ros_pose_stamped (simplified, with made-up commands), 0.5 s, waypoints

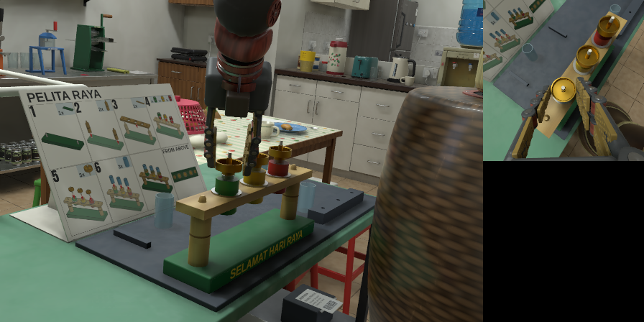R 451 76 209, 36 -38 -85, -73 -69 0, 46. Camera -76 680 410, 62 -75 -25, -75 -65 9
pose: {position: {x: 0.4506, y: 0.0756, z: 0.2092}, orientation: {x: 0.884, y: -0.381, z: 0.250, w: 0.110}}
gripper: {position: 0.0456}

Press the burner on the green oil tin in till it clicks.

pose: {position: {x: 0.4507, y: 0.0755, z: 0.2102}, orientation: {x: 0.889, y: -0.383, z: 0.228, w: 0.101}}
gripper: {position: 0.0531}
